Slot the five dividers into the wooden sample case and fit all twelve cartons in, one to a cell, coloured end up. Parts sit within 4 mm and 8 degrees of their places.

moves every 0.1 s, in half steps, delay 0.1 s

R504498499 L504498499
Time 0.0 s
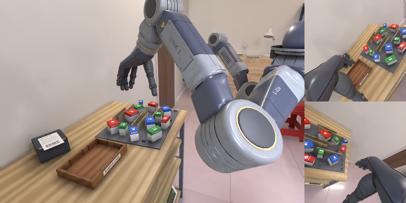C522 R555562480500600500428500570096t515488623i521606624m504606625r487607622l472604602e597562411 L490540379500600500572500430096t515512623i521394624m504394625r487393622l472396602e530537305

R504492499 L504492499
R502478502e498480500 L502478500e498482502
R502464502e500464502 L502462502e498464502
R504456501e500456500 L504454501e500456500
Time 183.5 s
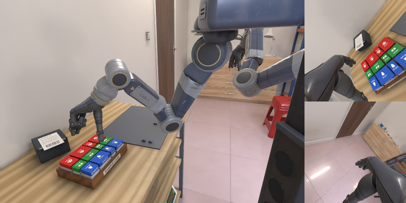C522 R617550493500600500502500600096t515488623i521606624m504606625r487607622l472604602e595550416 L445573372486595474591502459096t515510624i524396625m507396626r490460565l478460558e515580403

L542484503i500499500
L520494500l500501501
L508498498500500498500
hold
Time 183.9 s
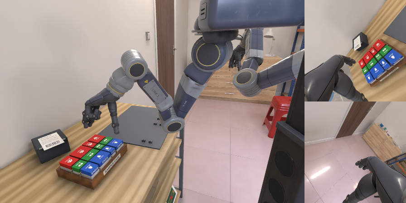C522 R617550493500600500502500600096t515488623i521606624m504606625r487607622l472604602e595550416 L455569373487596474591501459096t515512623i524394624m507394626r490459566l479460559e516580403

hold
hold
hold
hold
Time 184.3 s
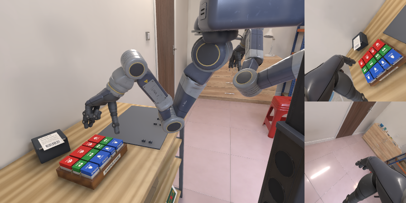C522 R617550493500600500502500600096t515488623i521606624m504606625r487607622l472604602e595550416 L455569373487596473591501459096t515512623i524395625m507394626r490459566l478461560e516580403

hold
hold
hold
hold
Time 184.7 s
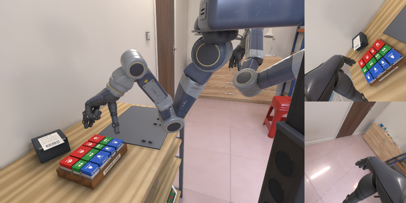C522 R617550493500600500502500600096t515488623i521606624m504606625r487607622l472604602e595550416 L455569373487596473591501459096t515512623i524395625m507394626r490459566l478461560e516580403

done
